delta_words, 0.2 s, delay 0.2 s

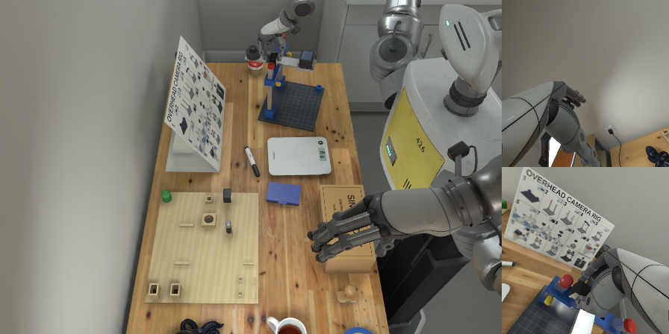R 73 968 1185, 13 99 -3, -96 14 25, 20, tips 15 30 134, 27 66 136, 7 67 136, -11 46 60. L 145 570 280, -48 87 -11, 86 49 15, 104, tips 9 10 133, 25 -112 135, 6 -113 135, -11 -113 131. Base. Camera 1229, 0 81 59, 100 0 0

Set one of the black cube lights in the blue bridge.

R left 1 down 6 near 2 close 15t498530489i497484495m499484493r500500500 L right 0 B500500500
